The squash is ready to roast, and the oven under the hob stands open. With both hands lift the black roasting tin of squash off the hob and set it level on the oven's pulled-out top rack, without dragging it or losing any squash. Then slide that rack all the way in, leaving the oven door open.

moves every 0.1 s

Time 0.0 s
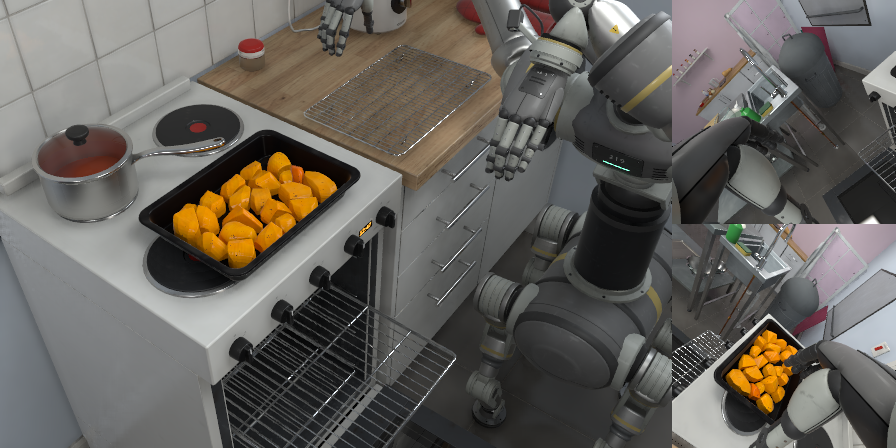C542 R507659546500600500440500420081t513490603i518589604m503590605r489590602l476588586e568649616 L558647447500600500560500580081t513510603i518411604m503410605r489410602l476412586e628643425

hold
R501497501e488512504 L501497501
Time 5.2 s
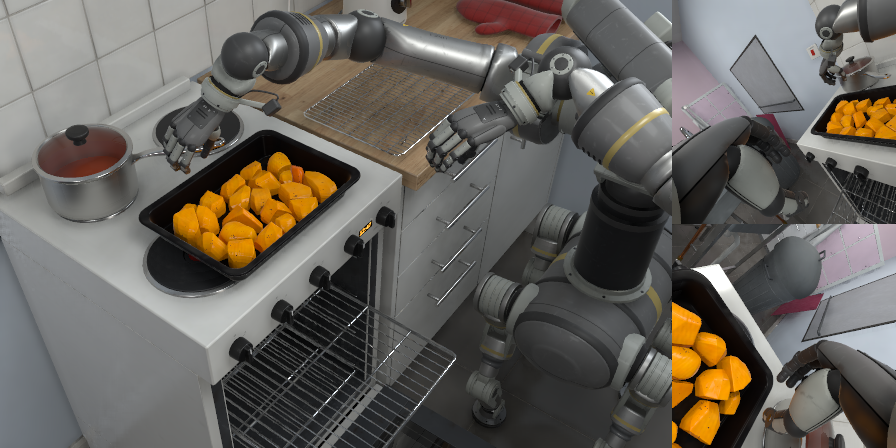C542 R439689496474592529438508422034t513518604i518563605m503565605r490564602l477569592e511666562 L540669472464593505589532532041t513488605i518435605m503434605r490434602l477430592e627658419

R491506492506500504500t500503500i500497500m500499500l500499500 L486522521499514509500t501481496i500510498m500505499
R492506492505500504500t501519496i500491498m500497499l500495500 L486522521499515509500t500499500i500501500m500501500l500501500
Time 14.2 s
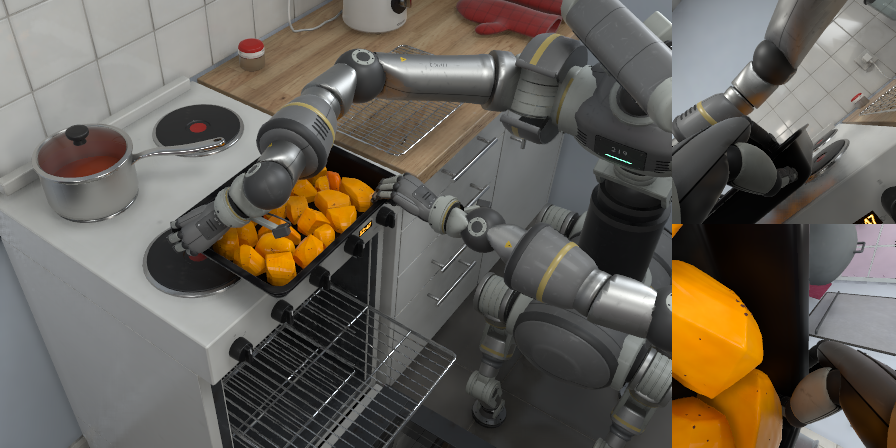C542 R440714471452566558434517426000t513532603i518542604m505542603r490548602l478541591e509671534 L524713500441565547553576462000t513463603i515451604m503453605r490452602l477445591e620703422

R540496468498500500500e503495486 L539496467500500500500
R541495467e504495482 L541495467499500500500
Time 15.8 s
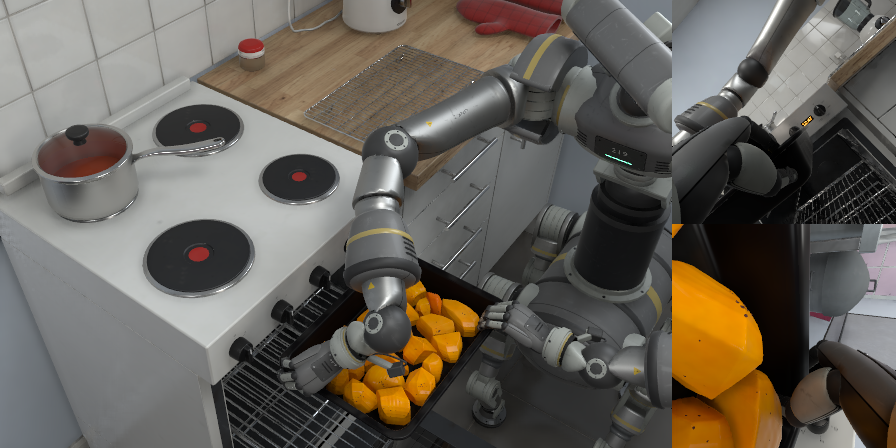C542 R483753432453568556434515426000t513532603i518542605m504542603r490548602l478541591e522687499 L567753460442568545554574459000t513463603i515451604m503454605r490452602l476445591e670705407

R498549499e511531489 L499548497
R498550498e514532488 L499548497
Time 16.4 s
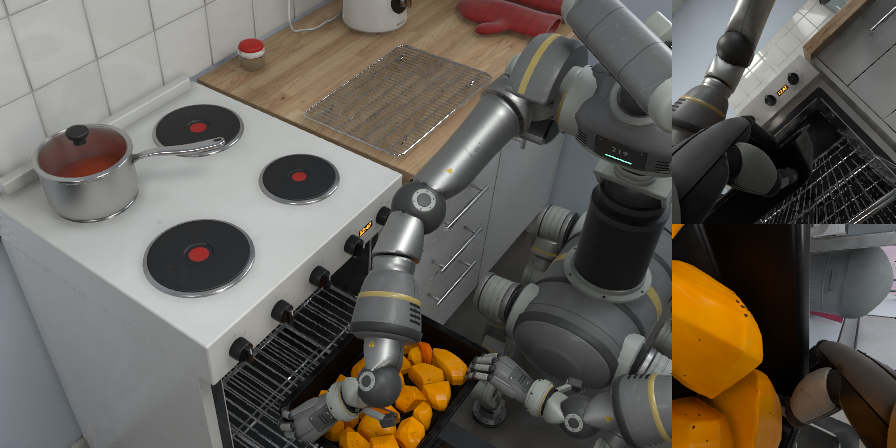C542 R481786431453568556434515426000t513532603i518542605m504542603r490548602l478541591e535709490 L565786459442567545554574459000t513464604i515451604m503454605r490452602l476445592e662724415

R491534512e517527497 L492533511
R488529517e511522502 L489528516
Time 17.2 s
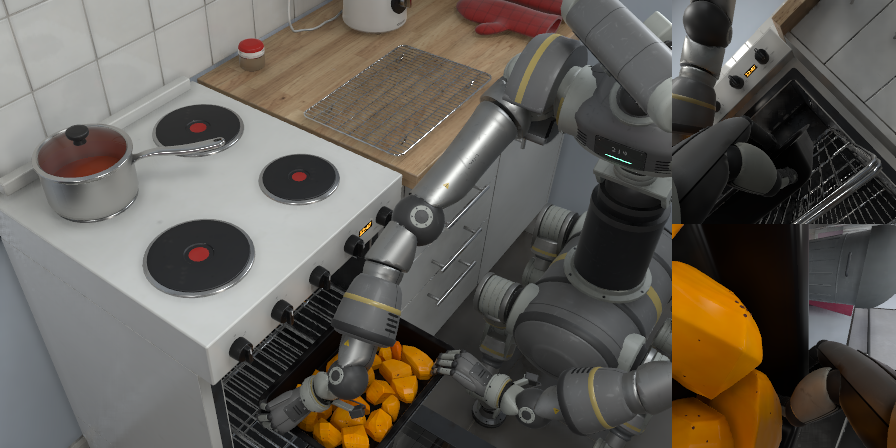C542 R469805450453568556434515426000t513532604i518542605m504541603r490548602l478541591e536722497 L553805478442568545554574459000t513464604i515451604m503454605r490452602l476445592e646741432

R490506515e495504509 L492505513
R494504510e498504505 L495503508
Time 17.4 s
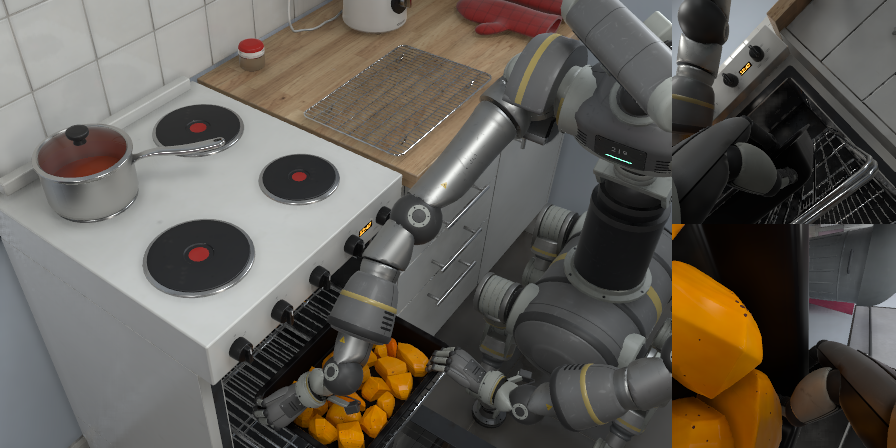C542 R467807453453569556434515426000t513532604i518542605m504541603r490548602l478541591e535724499 L551807481442568545554574459000t513464604i515451604m503454605r490452602l476445592e644743435

R497504506e501505502 L498504504
R498505505e505506499 L500504503
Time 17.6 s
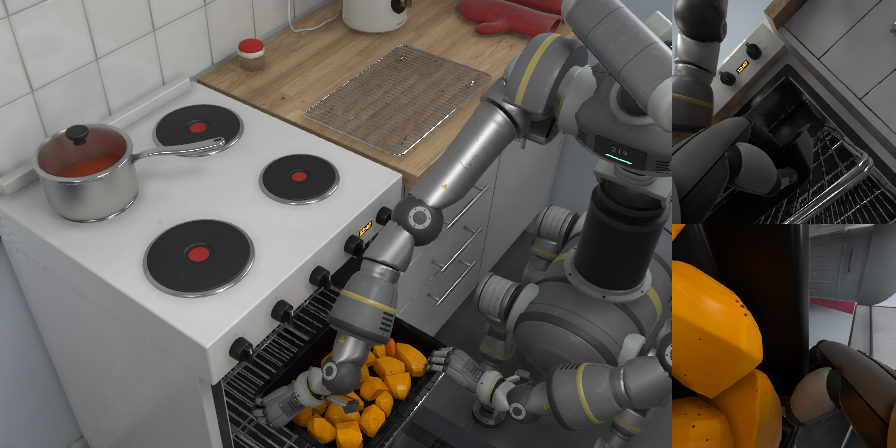C542 R466808454453568556434515426000t513532604i518542605m504541603r490548602l478541591e536725499 L550808482442568545554574459000t513464604i515451604m503454605r490452602l476445592e643744437

R500506503e509509497 L501505502
R499505502e510509496 L501504502
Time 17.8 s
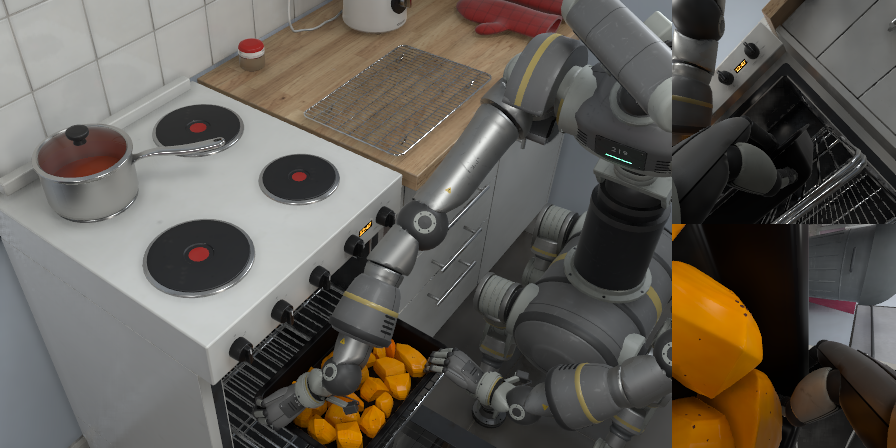C542 R466809455453568556434515426000t513532604i518542605m504542603r490548602l478541591e538727499 L550809483441567545554574459000t513464604i515451604m503454605r490452602l476445592e642744438

R499503502e506506498 L501502501
Re501503500 L501502500
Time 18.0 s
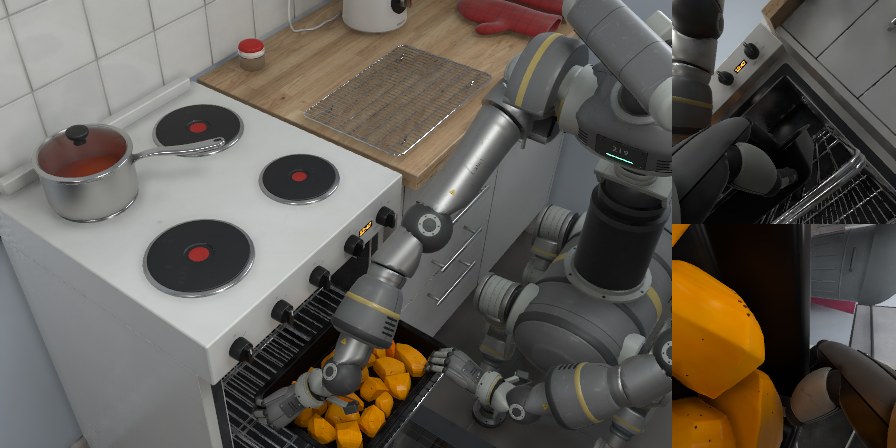C542 R466810455453568556434515426000t512532604i518542605m504542603r490548602l478541591e540728498 L550809483441567545554574459000t513463603i515451604m503454605r490452602l476445592e642745439

Rm501486489r501492496e499501501
Re498501501 Lt497470482i502513495l500504499
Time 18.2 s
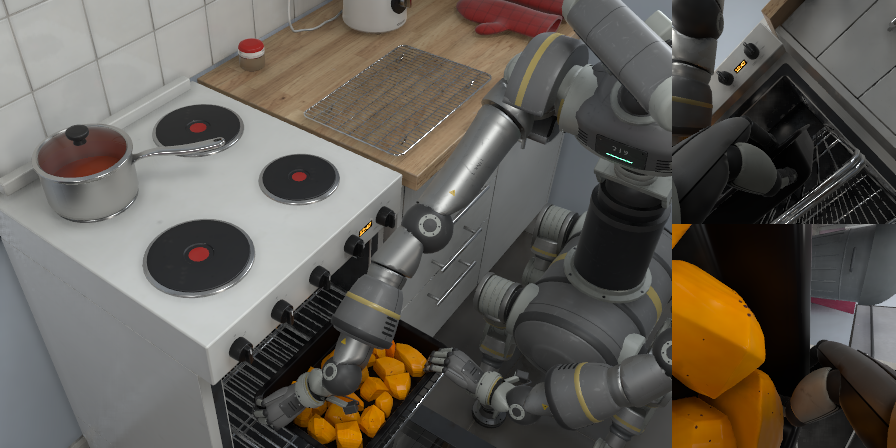C542 R466810455453568556434515426000t512532604i518542605m504542602r490548601l478541591e540728498 L550809483441567545554574459000t513463603i515451604m503454605r490452602l476445592e642745439

R499501500499499501500e498501501
Re498501501
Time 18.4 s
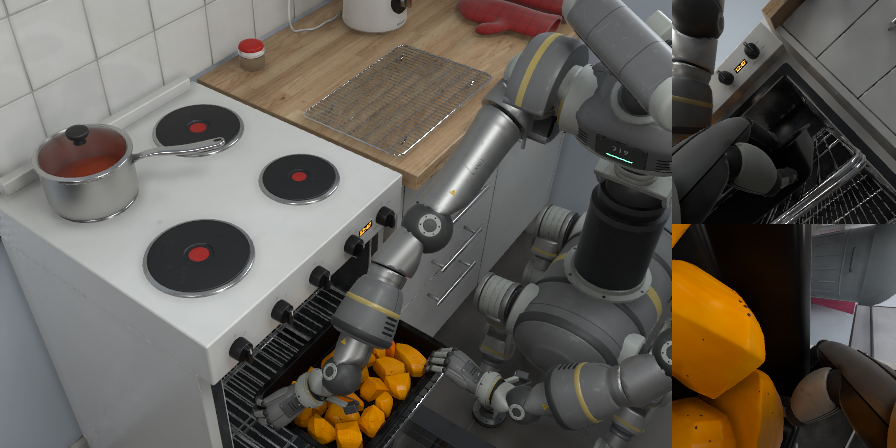C542 R466810455453568555434514426000t512532604i518542605m504541602r490548601l477541591e540728498 L550809483441567545554574460000t513463603i518450604m503454605r490452602l477445591e642745439

Rr501494497e498501501 Li500512495
Re498501501
R499503501500499500500t501523489i498489494m501489492r500495498e499501501 L501504500t497477487i500509497m501507496r500504498l500503500
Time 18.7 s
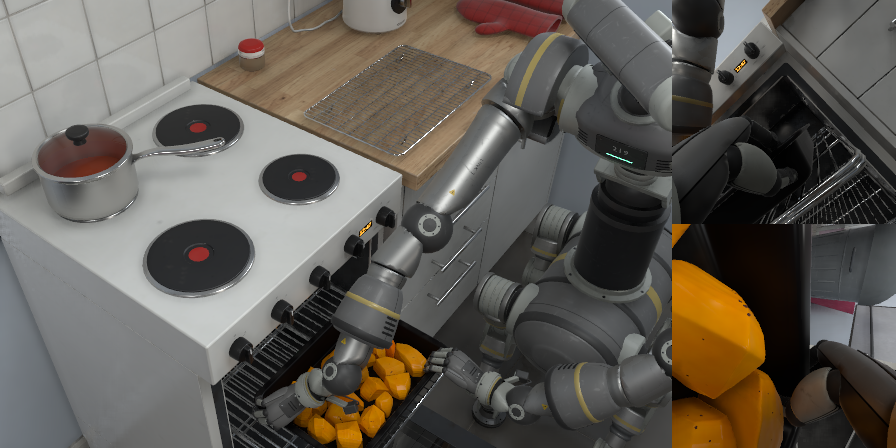C542 R466810455453568555434514426000t512532604i518542605m504541602r490548601l477541591e540728498 L550809483442567545554574460000t513463603i518450604m503454605r490452602l477445591e642745439

Rt500508497i499496498m500496497r500498500e499501500 L501503500t498492497i500503499m500503499r500502499l500501500
R499502500t500499500i501500500m501500500r500500501 L501502500t500501500i500501500m499500500r501500500l500500499
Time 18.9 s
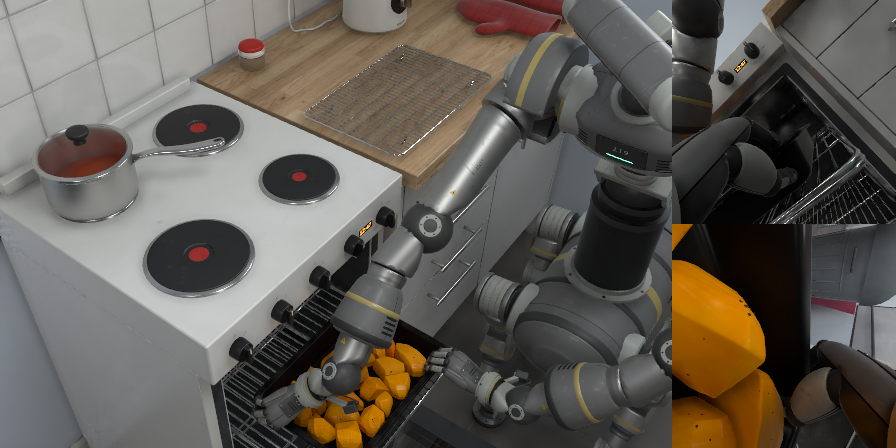C542 R466810455453568556434515426000t512532604i516542605m503542602r490548601l477541591e540728498 L550809483441567545554574460000t513463603i518449605m503453605r489451602l477444592e642745439

R499501499i502500500m500501500r500501500l500501500 L502501500i500501500m500499500r501500500l500499500
Rt500499500i501501500l500502500 L502501499t499501500i500500499r500499500
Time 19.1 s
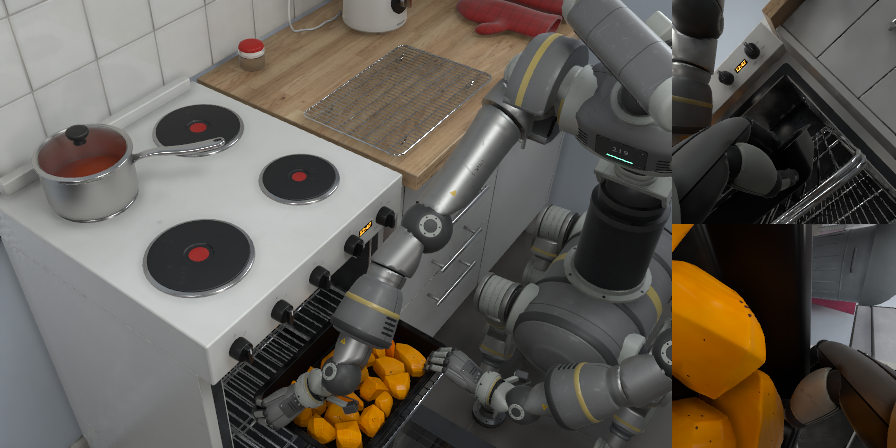C542 R466810455453568556434515426001t512530604i518543605m504543603r490549602l477540591e540728498 L550809483441567545554574460002t513465604i518448605m502452605r490451602l477444591e642745438

R499500499m500501500r500501499 L502500499i500499500r500499500l500499500
Rt501498500i500503500m500503500r500503500l501504500 Lt499503500i500498500m500497500r500497500l500497500
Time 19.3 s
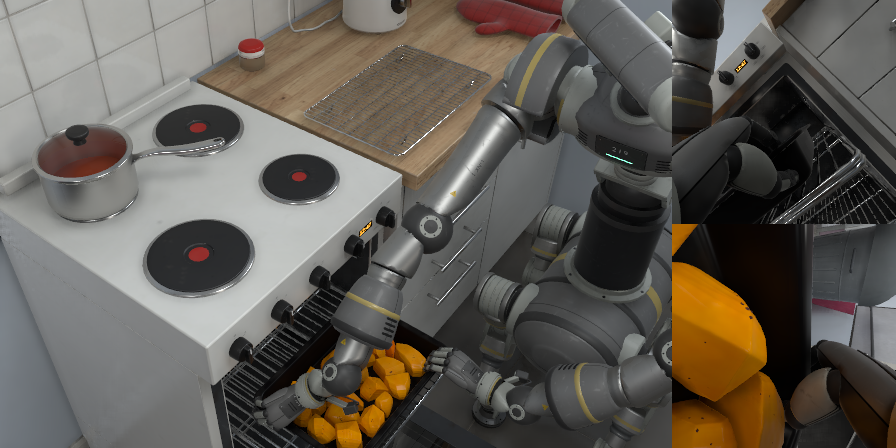C542 R466810455452568555435515426002t512529604i518544605m503543603r490549601l476541591e540728497 L550809483441567545554574460004t513466604i518447605m503451605r490450602l477443592e642745438

Rt501494500i500509500m500508501r500508500l501510501 L502499499t499510500i500493500m500493499r500494499l500495500
R499499500t501490500i500513500m500512502r500510501l502519500 L502498499t500517500i500488500m500488499r500491500l500493500
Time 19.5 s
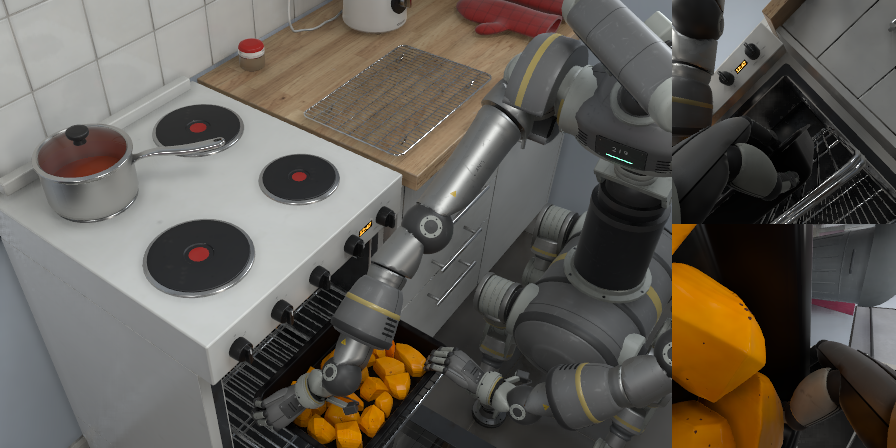C542 R466810455452568555435514426007t512527604i518546605m504546603r490552601l476544591e540728497 L551809483441567545554574460009t513468604i518445605m503449605r490447602l477440592e642745438

Rt500488500i500514500m500514502r500511501l503523500 Lt500516500i500483499m500488500r500489500l500490500
R499500500i499511500m500512501r500510501 Li500490501l500493500
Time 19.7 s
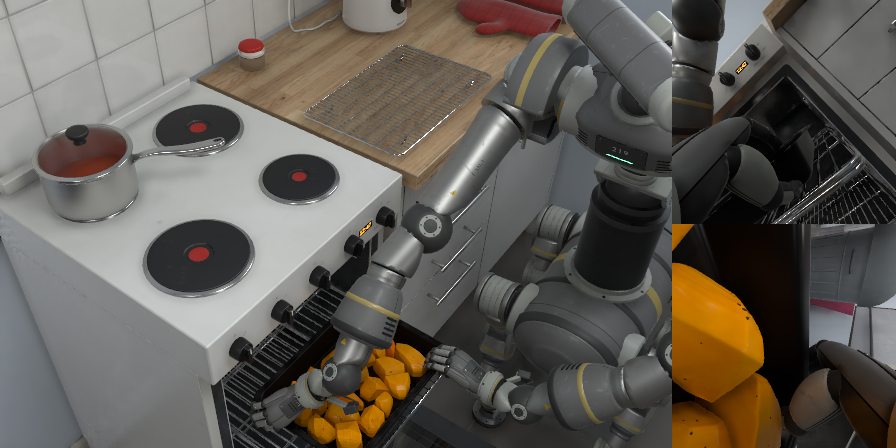C542 R466810454452568555435514426022t513520604i518555605m504555605r490559602l477558591e540728498 L551809482441567545554574460029t513479604i518436605m503441604r490441602l477435592e643745438

Rr500506500l501508500 Li500497501
Rt500498500r500502500l499501501 Lt500504501i500503501l500501500
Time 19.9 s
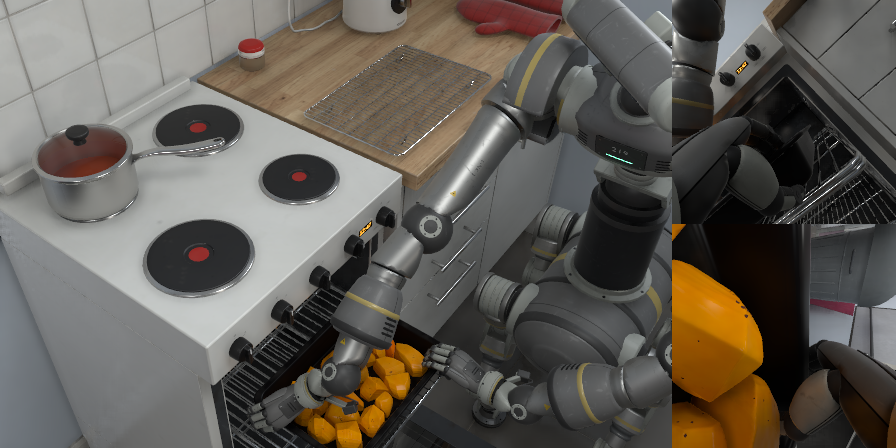C542 R466810454452568555435514425033t512516604i518561605m503561605r490565602l479566591e540728497 L551809482441567545553574460035t513482604i518431605m503437605r490437602l477431592e643745438

Rr500499500l498498501 Lt500504501i500504500l500502500
R500499499r500498500 L500499499i500503499l500503500
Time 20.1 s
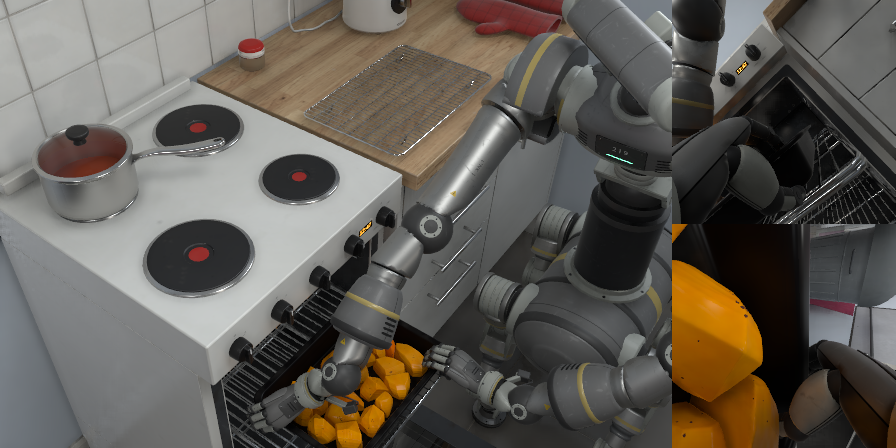C542 R466810455452568555435514425034t512515604i517562605m503562605r490565602l477566592e540728497 L551809482441567545553574460034t513482604i518433606m503437605r490436602l477432592e643745438

R503493495 L505492496t500504501i500503500
R506485490 L510483492t500504501
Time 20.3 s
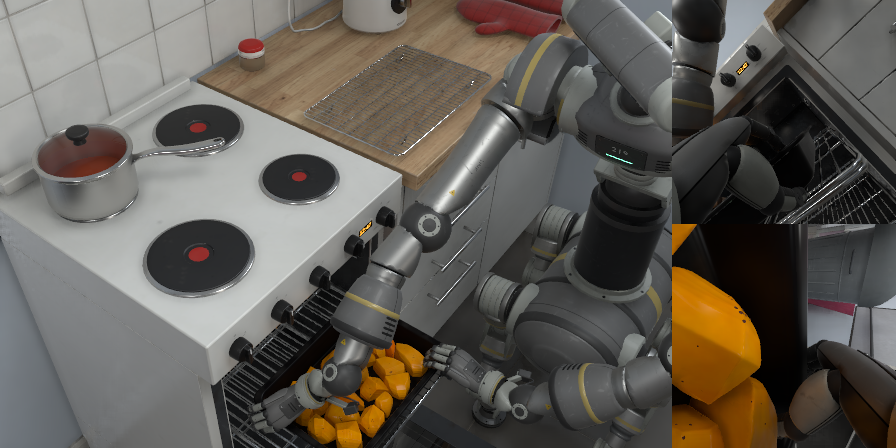C542 R467809453452568555435515425034t512515604i517562605m503562605r490563602l476564592e538726498 L552807482441567545554574460036t513485605i518435605m503437605r490436602l477434592e644744436

R507481489t500501500 L512478490t500501500
R509483488 L513479491t500499500
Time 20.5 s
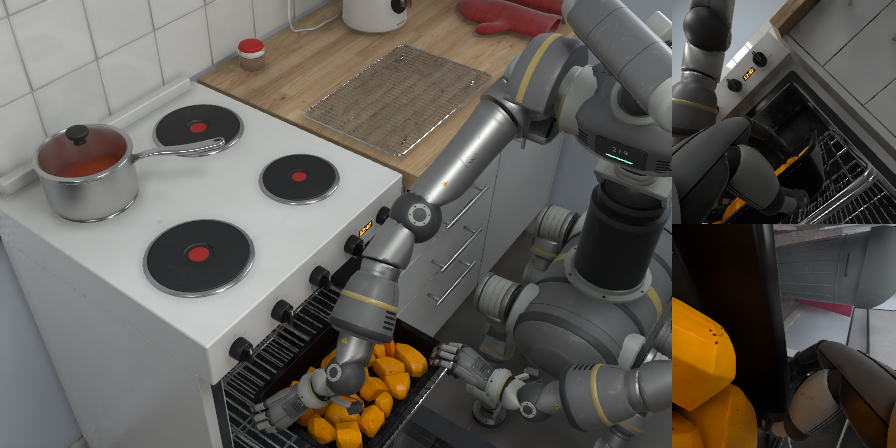C542 R468804451452568555435514425034t512515604i517562605m503562605r490563602l476564592e534721499 L555802480441567545554574460037t513486605i518436606m503437605r490436602l477434592e649741431

R510487489499502500500 L514480488
R511490489497505501500 L517479485
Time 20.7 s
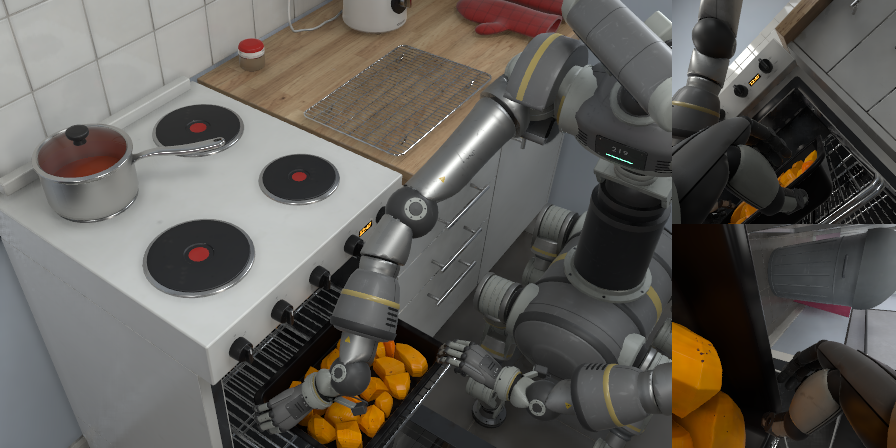C542 R471801448453569555434514426034t512516604i517562605m503562605r490563602l476564592e533719499 L558798477441567545554574460036t513485605i518436606m503437605r490436602l477434592e653739427

R514491488496507501500 L523475480
R518491486495508500500 L529470476
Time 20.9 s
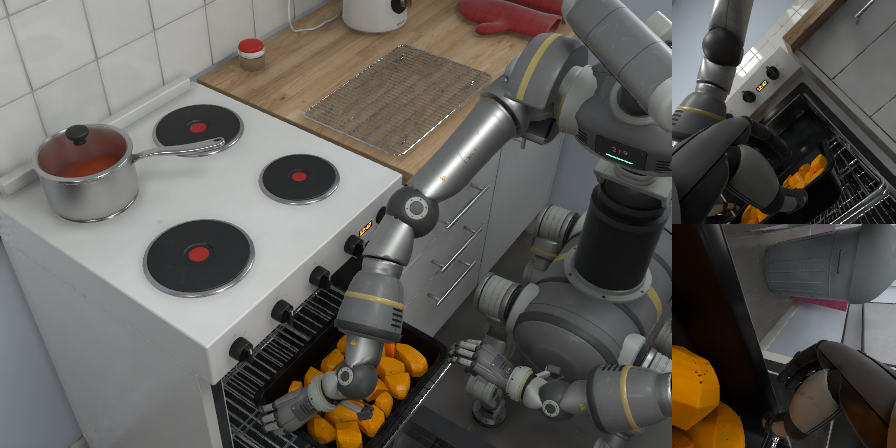C542 R474799446455570555430511429034t512516604i517562605m503562605r490563602l476564592e533718497 L563793473441567545554574460036t513485605i518436606m503437605r490436602l477434592e659735423

R521491484494508500500 L531468473e532468474
R523491484494508500500 L531467473
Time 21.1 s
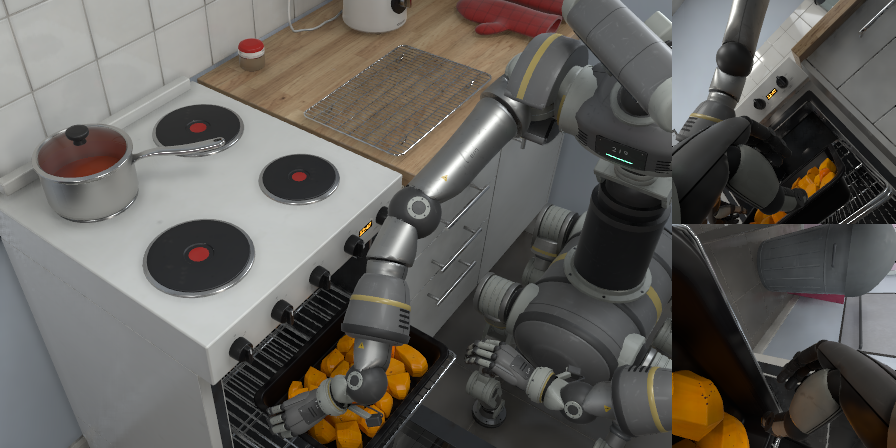C542 R479797442459573555426508433034t512516604i517562605m503562605r490563602l476564592e534717495 L570785467441567545554574460036t513485605i518436606m503437605r490436602l477434592e666728417

R526491485494509500500 L531467472
R529491485493510501500t500501500r500499500 L531468473
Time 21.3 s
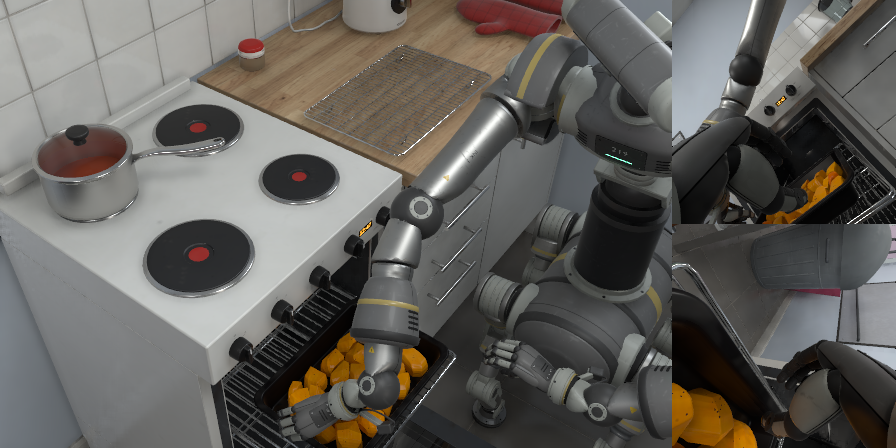C542 R484796439462575554421505438034t512516604i517562605m503562605r490563602l476564592e535716494 L577778461441567545554574460036t513485605i518436606m503437605r490436602l477434592e674720413

R530493488493510502500t500503500i500499500 L528471475
R529495492492511502500t501510499i500496500m500498500r500497500l500497500 L524474477
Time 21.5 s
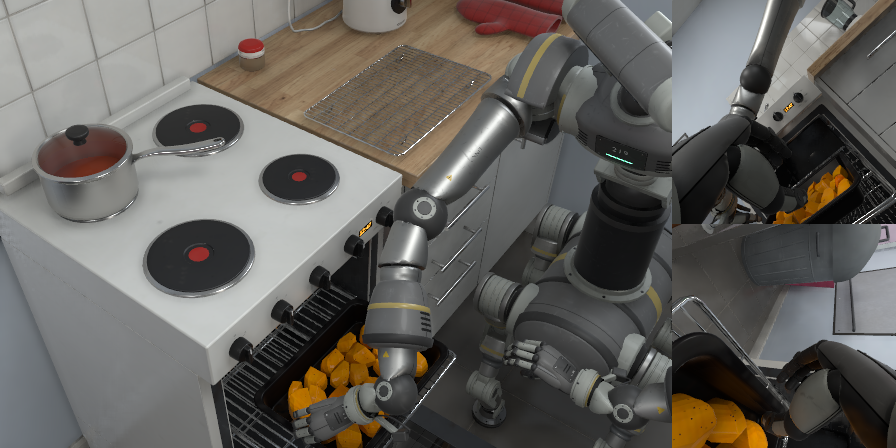C542 R491794436465578552417500445033t512517604i517562605m503562605r490563602l476564592e536715492 L583771455441567545554574460036t513485605i518436606m503437605r490436602l477434592e681713410

R525497495491513503500t500502500i500498500 L520479480
R522498498491515504500t500504500i500498500m500499500r500496500l500496500 L517483483
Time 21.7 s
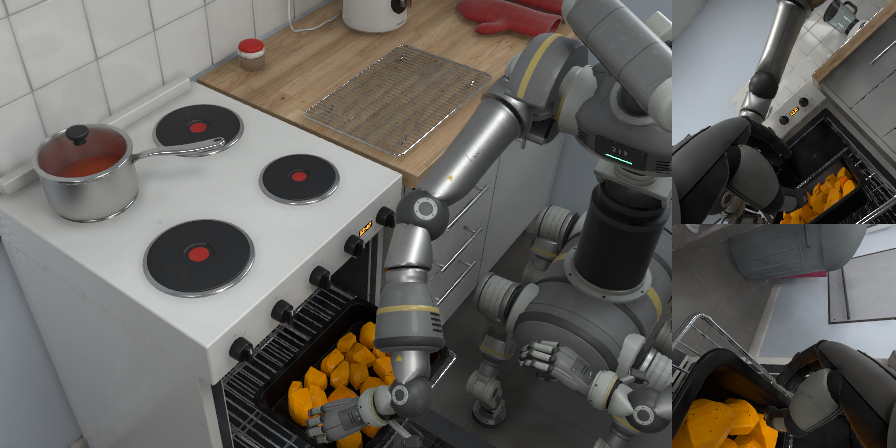C542 R497793435469581550412495453026t513522604i517559605m503561605r490561602l476562592e537715491 L588766450441567545554574460036t513485605i518436606m503437605r490436602l477434592e686708409

R523501500491515504500t501514496i500492498m500495499e507502494 L516485484
R524501501490515504500t500501501i500498501m500498501l501498500e506501495 L515485484
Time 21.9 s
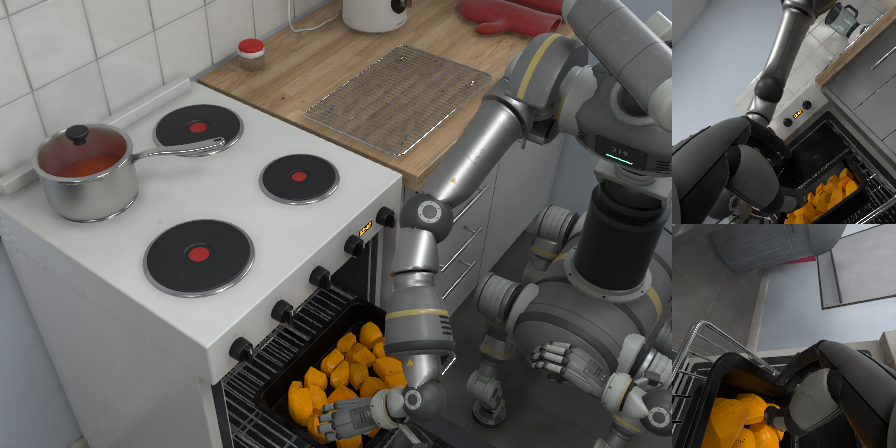C542 R502793435472583548407489465022t513524604i517558605m503560605r490559602l476560592e539716490 L592763447441567545554574460036t513485605i518436606m503437605r490436602l477434592e690705409

R527500501490515505500t500499501i500498501m500496501r500497500l501497500 L514486485
R529500502491515505500t499496502i500499501m500497501r500496500l500496500 L513487486
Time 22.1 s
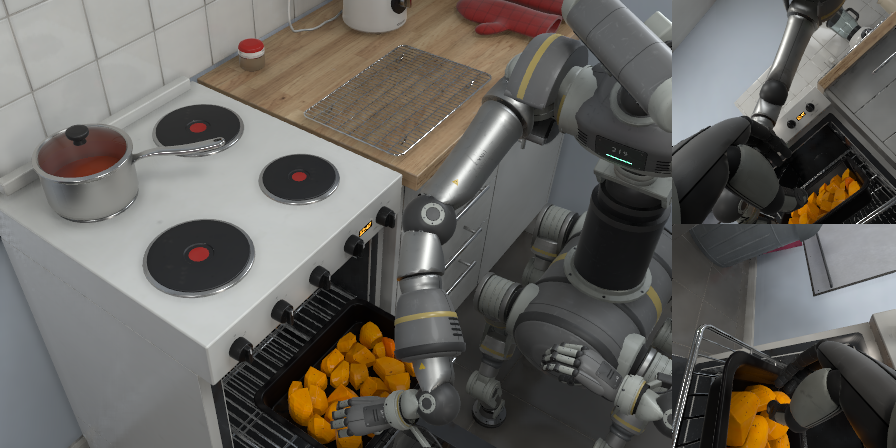C542 R508793435474586544404483477019t513525604i517556605m503558605r490558602l477559592e540717489 L595759444441567545553574460036t513485605i518436606m503437605r490436602l477434592e693701409

R529501502491515504500i500499500m500499500r500496500l500496500 L513488486
R530501502490514504500t501510497i500494498m500497499r500495500l500495500 L513488486
